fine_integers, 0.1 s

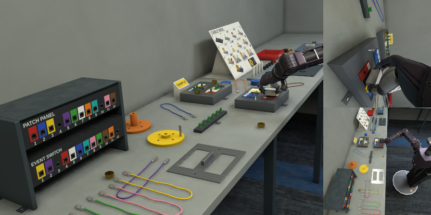R 466 -499 66, -9 -63 -77, 99 -16 1, 38, tips 13 14 104, 20 65 106, 6 65 105, -8 36 48, -18 34 44. Base. Camera 256 1039 529, 40 -86 -32, -91 -40 -8
46630,-49923,6572,19789,16796,-7008,3834,1300,1367,10432,1995,6457,10555,556,6465,10521,-820,3579,4838,-1809,3404,4439,0,0,0

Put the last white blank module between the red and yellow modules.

46638,-49854,6394,19842,16896,-6839,2314,1287,2085,10339,1958,6048,10515,545,6067,10424,-825,3583,4828,-1784,3401,4456,4,-16,0
